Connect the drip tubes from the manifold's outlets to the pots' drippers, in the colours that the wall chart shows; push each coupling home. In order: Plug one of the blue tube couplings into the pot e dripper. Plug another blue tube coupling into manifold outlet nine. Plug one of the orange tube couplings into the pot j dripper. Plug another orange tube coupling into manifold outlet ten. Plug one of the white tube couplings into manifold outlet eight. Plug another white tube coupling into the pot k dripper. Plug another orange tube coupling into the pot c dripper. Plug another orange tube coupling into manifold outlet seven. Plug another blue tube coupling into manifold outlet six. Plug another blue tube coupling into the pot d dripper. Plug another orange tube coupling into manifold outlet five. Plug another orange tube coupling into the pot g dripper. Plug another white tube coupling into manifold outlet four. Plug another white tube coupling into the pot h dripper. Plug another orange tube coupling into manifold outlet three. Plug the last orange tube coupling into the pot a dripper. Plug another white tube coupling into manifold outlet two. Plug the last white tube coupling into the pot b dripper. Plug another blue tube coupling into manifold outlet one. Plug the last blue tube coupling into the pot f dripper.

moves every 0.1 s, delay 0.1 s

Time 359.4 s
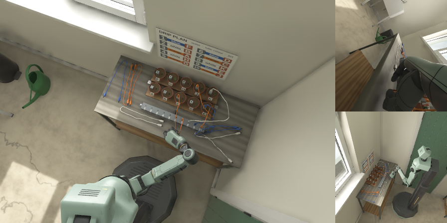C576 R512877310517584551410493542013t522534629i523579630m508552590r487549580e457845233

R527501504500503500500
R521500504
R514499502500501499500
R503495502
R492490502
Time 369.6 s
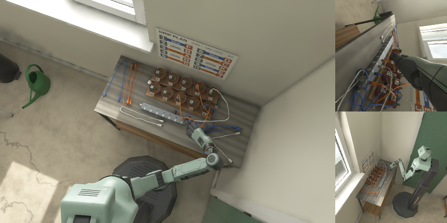C576 R552848312538569561415501553035t568624589i534672616m507685621r478677612e483840241

R505498493
R509497488r499499502
R513497484m498502498r499498502
R516497480m499501499r499498503
R517497479r499498502
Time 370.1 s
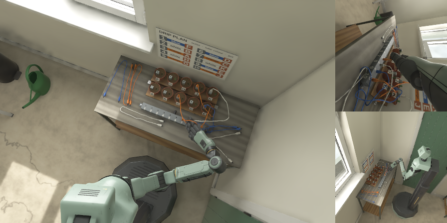C576 R556848308539569561415501553035t568624589i535672616m506686619r478676614e486839240

R518496480m499500500
R518496480r499499501
R517497480m500498502
R517497479m501498502
R516497481m501498502
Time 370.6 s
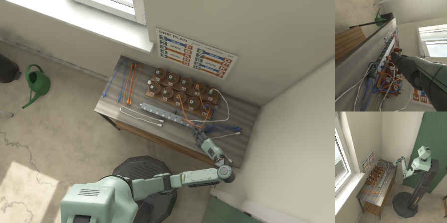C576 R566846296538569561415500553035t568624589i535672616m504686620r477673617e494836237

R512498486r499501499
R508498491
hold
hold
hold
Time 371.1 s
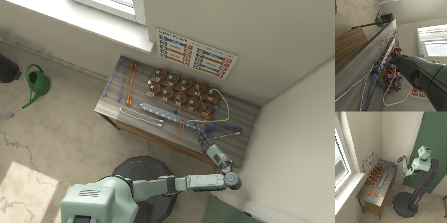C576 R571845290538569561415500553034t568624589i535672616m505684622r477674616e499834235

Rr501500500
hold
hold
hold
hold
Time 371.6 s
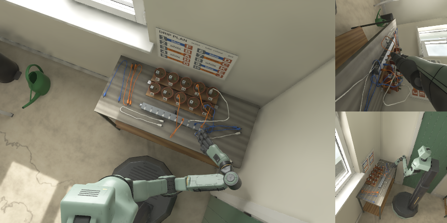C576 R571845290538569561415500553034t568624589i535672616m505684622r478674616e499834235

hold
Rt502500500i500499500
Rt516487508i496492509m500485514r500495505
Rt527456528i491483517m499434529r501465523
Rt511422549i488465527m501385503r505405518
Rt468398552i490465522m502393459r508384472
Rt433405533i494476513m503438441r507417440
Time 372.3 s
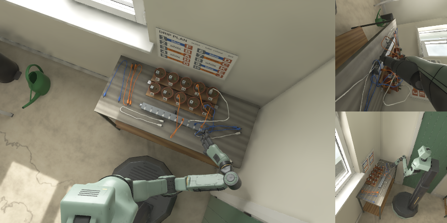C576 R571845290538569561415500553030t592568626i524646639m506589643r481605643e499834235

Ri497486506
Rt467473500r501497478
Rt489488497m500499496r501500494
Rt491494498
R499500502t494504500i500497501r500500499
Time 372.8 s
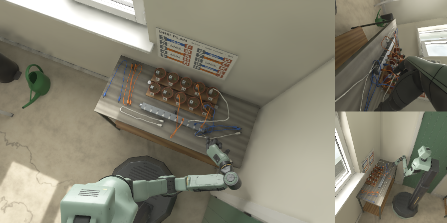C576 R571845290538569561415500553079t526491649i519626648m508553591r487548581e499834235

R497498511499499501500t496510501i500494502
R493496522t499513501i500491502
R488494532498499502500t499511500i500490501
R484492539497499503500t500510500i500490500
R480490543497499503500t500510499i500491499
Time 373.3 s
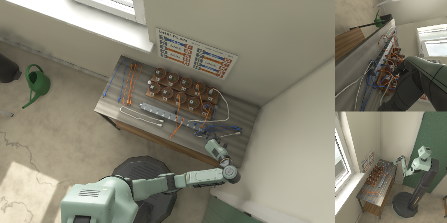C576 R568844299535571560414499552063t520501649i520615651m508552590r487548580e499834238

R477489545497499504500t500510495i500491500
R475488545496499504500t501511487i500490495
R474489545496498504500t502511482i500489490
R473490544496497504500t501506487i501490485
R472490544495497504500t501506492i502491485
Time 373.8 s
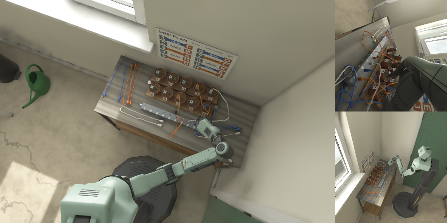C576 R555838323529578555413497550037t521519637i520598645m508552590r487548580e498832250

R471491544495497504500t501507497i503491491
R471493544495497504500t501510498i502491496
R471494544494496505500t500507499i501491499
R470495544493496505500t500505500
R468497543492496505500t500501500i500496500
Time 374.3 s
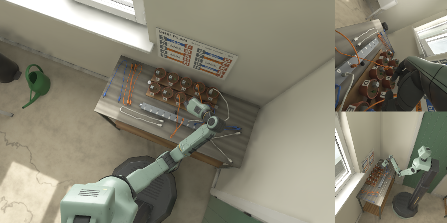C576 R539834348520586547411496545018t522531629i523583631m508552590r487548580e498827266

R466499541491495504500
R464501539491495504500t500501500
R463503537491495505500t500499499i500498499
R460504534491495505500t500502499i501496498m500500498r500500498
R457505530491495504500t500501500i500500499m501500500r500500499
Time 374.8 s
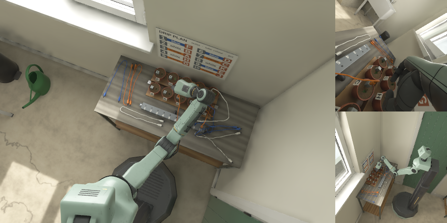C576 R519835369508595531408495538014t522533629i523579631m508552590r487548580e496818285

R455508526491496503500t500502500i500499500
R453509522490497503500i500502501m500500501r500500501
R452510518491497503500i500501501
R451512514491497503500
R451513510491498503500
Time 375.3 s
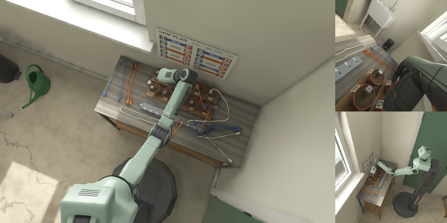C576 R493840382500599513405496532012t522534628i524578630m508552589r487548579e487812298

R450513507492499503500
R450514504493500503500
R450515502493500502500
R449516500493500502500
R450515499493501502500
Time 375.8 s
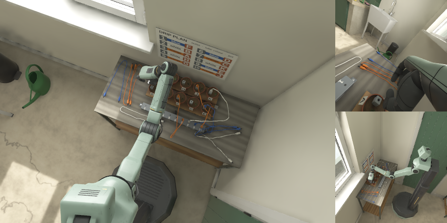C576 R465847385496600496405497530012t522534628i523578631m508552589r487548580e474812303

R450516498494502502500
R450516497494502502500
R450517497494502503500
R450516498494502503500
R451516499494502502500
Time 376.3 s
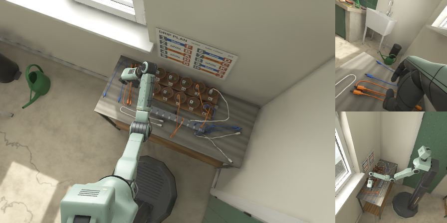C576 R434857384491598482406498534012t522534628i523578631m508552589r487548580e459815304

R451517499494502502500
R452517500494501502500
R454516501494501502500
R459515502495501502500
R466513502496501502500
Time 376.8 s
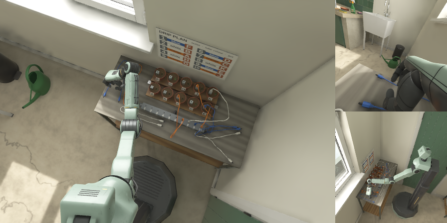C576 R410866383488595471407500536012t522534628i523578631m508552589r487548580e449811307

R475509501497500501500
R484505501498500501500
R492502501
hold
hold
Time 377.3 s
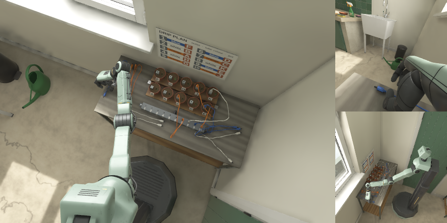C576 R397870383487593465407500536012t522534628i523578631m508552589r487548580e444804312

hold
hold
R499504495
R498509490
R496515487
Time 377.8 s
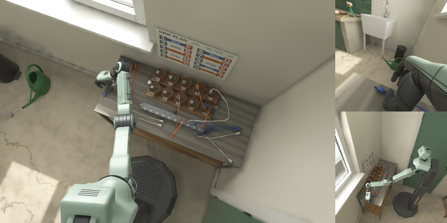C576 R397871382486593465407500536012t522534628i523579631m508552589r487548580e444806311

R496518487
R498518491
R499516497
R500513500
R500509500
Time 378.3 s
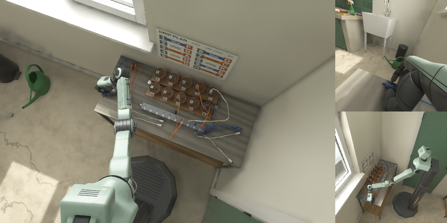C576 R395881377486593465407500536012t522534628i523578631m508552589r487548580e443810308

hold
Rt499499501
Rt499503501i500497501
Rt499504501i500496501
Ri500495501
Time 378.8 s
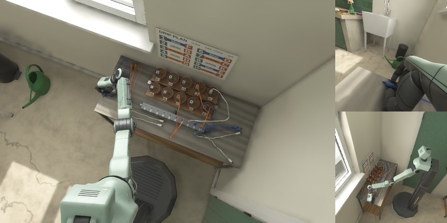C576 R395881377486593465407500536010t523535628i524577630m508552589r487548580e443810308

Rt499503500i500495500
Ri500495500
Rt499502500i500495500
Rt499502500i500495500
R501504499t499503500i500495500
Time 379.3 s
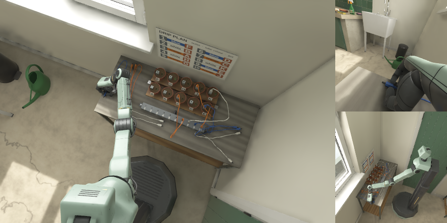C576 R395881377486593465407500536003t523539628i524570631m508552589r487548580e443810308

Rt499499501i500499500
Rt500502499i501498498m500500499r500500499
Rt500505498i501494497m500500496r500500496
Rt500508497i501492496
R500500499m500500496r500500496
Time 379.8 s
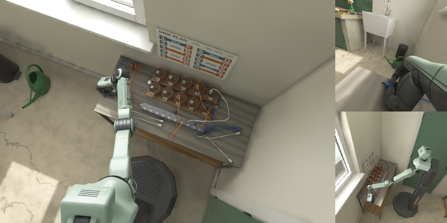C576 R396882377486593465407500536001t523540627i525567630m508552587r487549577e443810308

R500494499t500509498i501492497m500500496r500500497
R500486500t501509497m500500496r500500497
R500478500t501506498i501494498m500500496r500501497
R500476499t501503499i501496498m500500496r500501497
R500480500m500500496r500501497
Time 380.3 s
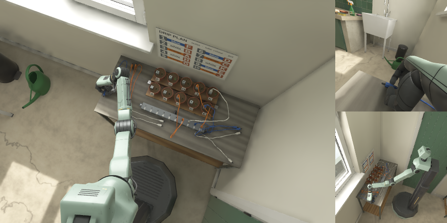C576 R396875377486593466407500536000t522541628i525567631m508552581r487549572e443812306

R500488500t500505498i501495497m500500497r500501497
R500495500t500504498m500501497r500501497
Ri500496498r500501498
Rm500501499r500501499
hold
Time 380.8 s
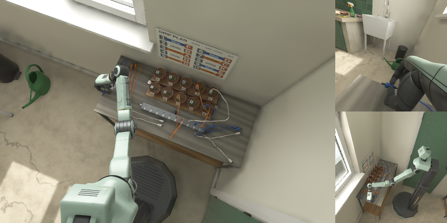C576 R396870377486593465407500536001t522540628i525567631m508554576r487551568e443813305

R502496502499501501500i501496498
R505488505498504503500
R508479507497507505500
R512471509495509507500
R514465512494511508500
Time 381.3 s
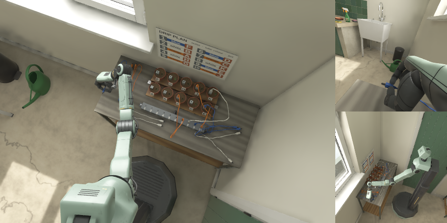C576 R398863379479590463410497543001t522540628i525567631m508554576r487551568e445813306

R515461514493512509500t501504499
R515459513493512510500
R515457512493512510500t501505498i501495497
R515457510493513511500t501506497i501494496
R514458509492513511500t501507497i501493496
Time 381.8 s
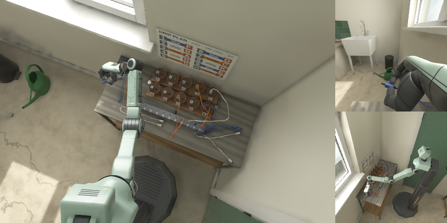C576 R405840387454580460424488564001t522540628i525567631m508554576r487551568e453811308

R513460507492513510500t501508497i501492496
R513460505493513510500t502509497
R512461502493513510500t502509496
R510461499493513510500t502510496i502491495
R509461495494514510500
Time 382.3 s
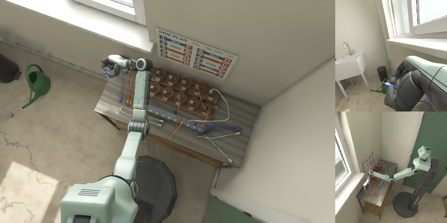C576 R411817390431563465445486583000t523541628i525567631m508554576r487551568e460813305

R507460491494514510500
R505458487494513510500
R503457484495513510500
R501456482496513509500
R500453481496512508500
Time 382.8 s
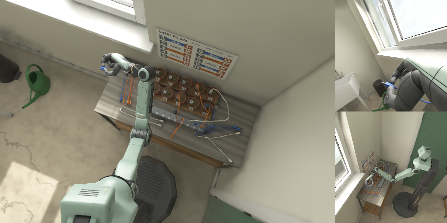C576 R414793384414547481472487595000t523541628i525567631m508554576r487551568e462820297

R498451482497512507500
R496452483498511506500
R496451484500511504500
R496450487501511503500
R495450489501511503500
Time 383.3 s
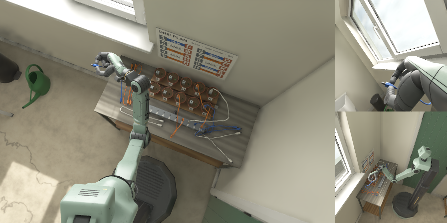C576 R412765375407537501496488599000t523541628i525567631m508554576r487551568e461822295

R495449491502511503500
R496448492502512503500
R497448494503513503500
R498449496504514503500
R498449497504515503500
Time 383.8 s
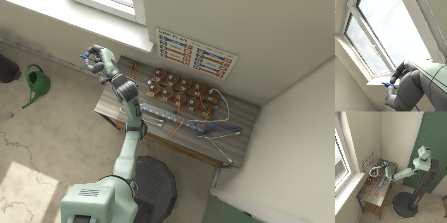C576 R410736372408531525521485597000t523541628i525567631m508554576r487551568e458812306

R499450499504515502500
R499452502505516501500
R500456503504517500500
R499461504503517500500
R499469503502515499500
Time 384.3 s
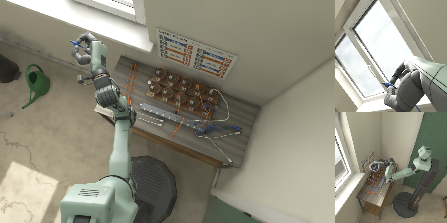C576 R411710374419526553549479585000t523541628i525567631m508554576r487551568e445793320

R499477502501512498500
R500486502501508498500
hold
Rt501508497i501492496r500501499
Rt501505498i500494498m500501499
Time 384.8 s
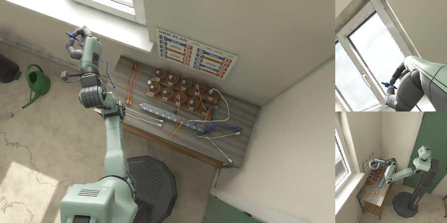C576 R411701375429526565561477576000t523541628i525567631m508554576r487551568e433783323

Rt501504498i500495498
hold
hold
Rm500499501
hold
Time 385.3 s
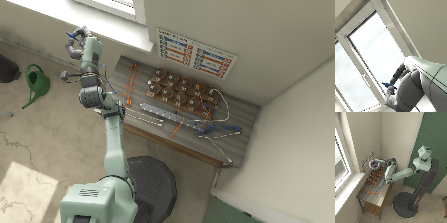C576 R411701375429526565561476576001t523541628i524567631m508555575r487552567e433783323

hold
hold
hold
hold
hold
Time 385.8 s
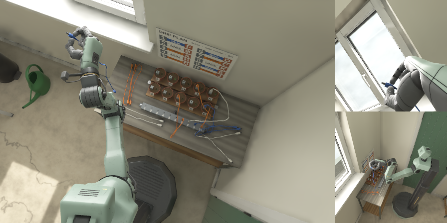C576 R411701375429526565561476576001t523541628i524567631m508554576r487552567e433783323

hold
hold
hold
hold
hold
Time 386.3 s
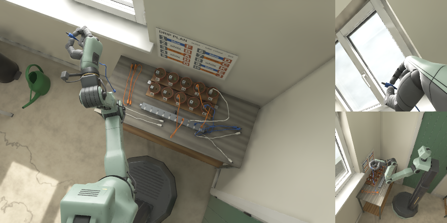C576 R411701375429526565561476576001t523541628i524567631m508554576r487552567e433783323

hold
hold
hold
hold
hold
hold
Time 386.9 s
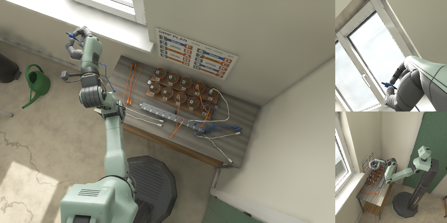C576 R411701375429526565561476576001t523541628i524567631m508554576r487552567e433783323

hold
hold
R502491498500506498500
R504482495500512497500
R506479491500515497500i501494497r500499501
R509480489499517496500t500506498i501493496
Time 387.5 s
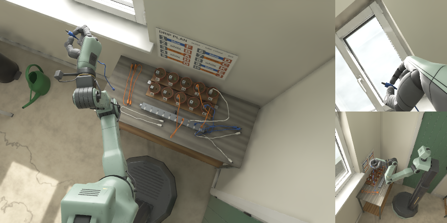C576 R413696374437528573568475569001t523541628i524567631m508554576r487552567e428779324

R514483487498518496500i502492496
R517486486498519496500t501508497i502492495
R519491483497519496500t501509497i502491495
R520495481496518496500t501510496i501490494
R522500479496518497500
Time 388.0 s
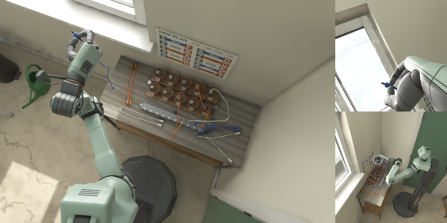C576 R423690367466534588585472544000t523541629i525566631m508554576r487551568e411767321

R525504478496518497500
R528507476495517496500
R530509475495517496500
R532511474495516497500
R533513475495515497500
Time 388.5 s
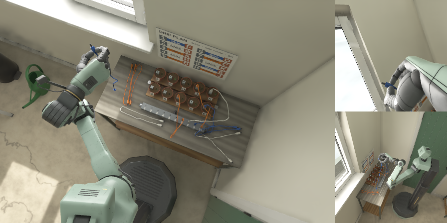C576 R439693354496542590593469519000t523541629i525566631m508554576r487551568e401764317

R535513476495514496500
R537513478495514496500
R539513479496513497500
R540512480496513497500
R540512482495512497500
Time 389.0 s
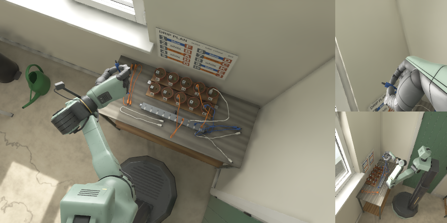C576 R462701340523549584593463496000t523541629i525566631m508554576r487551568e407767320

R540511483495511498500
R541509483495511498500
R542509483495511498500t502508496i502492495r500501499
R542508484495510498500t501507497i501493496
R543506484496509498500t501504498i501496497m500501499
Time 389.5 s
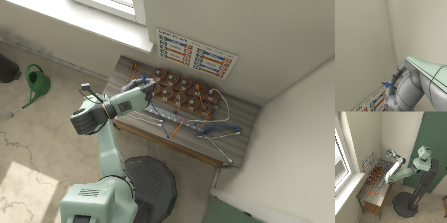C576 R483706331539555574590459483000t523541629i525566631m508554576r486552567e421768325

R544505484496509497500t501505498i501495497
R544504483495509498500
R544503484495509498500t501506498i501494497
R544502484495509497500t501507497i501493497
R543502485495509498500t501504498i501496498
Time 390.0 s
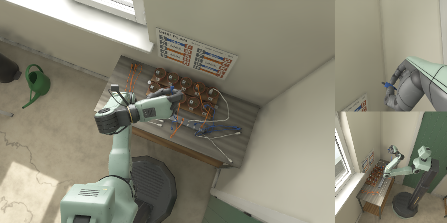C576 R508709322553559561584453472001t523541629i525567631m508555575r487552567e450769330

R542501486496508498500
R542501486495508497500m500499501
R542501487495508497500t500506498i501495498
R543501488495508497500t500505498i501496498
R544502489495507497500t500506498i501495498
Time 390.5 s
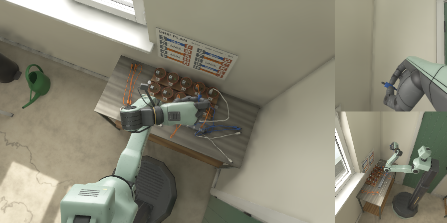C576 R535710313565561544576445464000t523541629i525567631m508554576r487552567e484775323

R546503490494507496500t501506497i501494496
R548504490494507496500t501507497i501493496
R549506492495506497500t501508496i501492495
R549507494495505497500t500509496i501491495
R549509495495505496500t501510496
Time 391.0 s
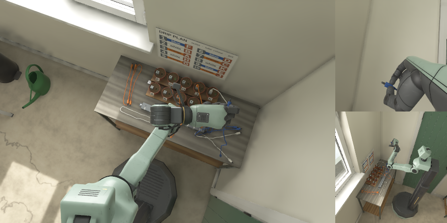C576 R559712308572562530569438462000t524541628i525566631m508554576r487552567e502782311

R548510496495504496500
R546512497496503496500
R543515497496502496500
R539517497495501496500
R533516498496501496500
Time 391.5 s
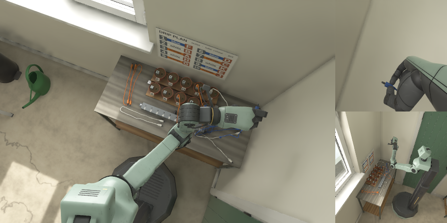C576 R586719305577560519563431464000t524541629i525567631m508554576r487552567e514792296

R518510499498500498500
R505503501
R499499501500500499500t501508496i502492496
Rt500505497i501495497m500501499
Rt500504498i501496498
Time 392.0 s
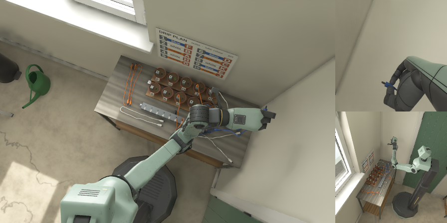C576 R593723305579559517561428466000t524541629i525567631m508554576r487552567e516797290

hold
hold
R510509499497500498500m500499501
R520520498495499496500
R523527497493498495500t500505498i501495498r500499501
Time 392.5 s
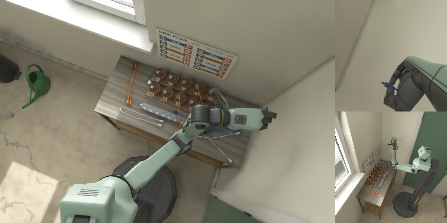C576 R595726305580558516559426468000t524541629i525567631m508554576r487552567e516799288

R519530497492498494500t500506497i501494497
R512535499491497494500t500505498i500495497
R505538500491497493500t500504498
R497538499491497493500
R490538498491498495500i501496498
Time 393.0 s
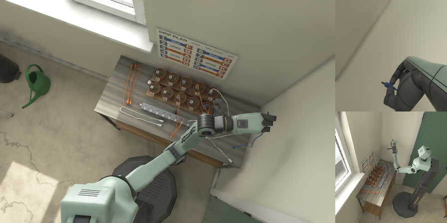C576 R603744304586551510552416484000t523541629i525567631m508554576r487551568e509816275

R482535497491499497500
R475531496492499497500
R468528496493499498500t501505498i501495498
R464527495493499499500t501506497i501494497
R461527494492500500500t501507497
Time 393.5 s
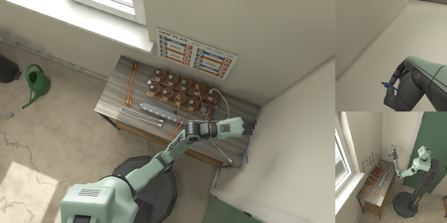C576 R590762301588546505547412499000t523541629i525566631m508554576r487551568e491832264

R459527493492500501500t500508497i501493496
R457527494491500501500t500509496i501492495
R457528495490500502500t501510496i502491495
R458531497489499502500
R460533499488499503500
